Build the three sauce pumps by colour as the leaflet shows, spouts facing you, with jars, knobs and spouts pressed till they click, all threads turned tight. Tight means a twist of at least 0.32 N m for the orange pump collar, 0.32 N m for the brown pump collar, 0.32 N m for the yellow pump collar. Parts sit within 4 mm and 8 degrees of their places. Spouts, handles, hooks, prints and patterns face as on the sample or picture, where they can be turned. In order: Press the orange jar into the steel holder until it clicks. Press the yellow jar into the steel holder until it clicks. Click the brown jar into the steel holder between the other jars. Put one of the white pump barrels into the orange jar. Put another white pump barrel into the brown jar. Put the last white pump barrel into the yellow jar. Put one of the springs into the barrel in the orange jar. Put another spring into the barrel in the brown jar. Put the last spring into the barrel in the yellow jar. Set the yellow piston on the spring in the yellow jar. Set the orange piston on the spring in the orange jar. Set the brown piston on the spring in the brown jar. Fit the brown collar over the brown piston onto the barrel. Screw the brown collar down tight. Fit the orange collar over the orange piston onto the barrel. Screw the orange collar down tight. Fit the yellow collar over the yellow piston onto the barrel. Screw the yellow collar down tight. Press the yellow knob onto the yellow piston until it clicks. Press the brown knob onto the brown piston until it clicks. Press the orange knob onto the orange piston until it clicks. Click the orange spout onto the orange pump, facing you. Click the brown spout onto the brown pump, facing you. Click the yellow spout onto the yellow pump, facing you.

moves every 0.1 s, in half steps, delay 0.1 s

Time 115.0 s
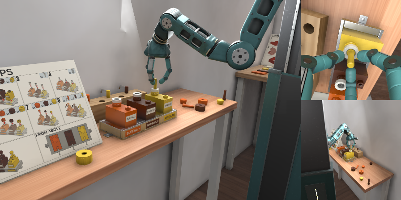C517 R510561514499600500555501417026t500479652i518511652m482511652e578530479

R510454507500526500500
R521466518498534499500
R532482527498538499500
R541500535498540499500
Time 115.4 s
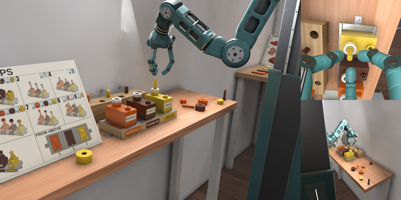C517 R513553516499600500539500408027t500478652i519511652m481511652e575529481

R544514538500540497500
R546528539500540497500
R544536538501540498500
R544542538501540498500
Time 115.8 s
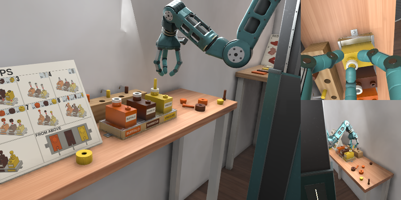C517 R522557524499600499511499401027t500478652i519511652m481511652e577529482

R544544538501540498500
R546548539501540498500
R546548539501540498500
R544548538501540498500
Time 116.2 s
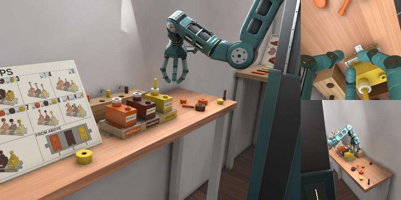C517 R531566532500600500483500402027t500478652i519511652m481511652e581530483

R544550535501540498500
R541550533501540498500
R539550531500540500500
R532548527502538501500
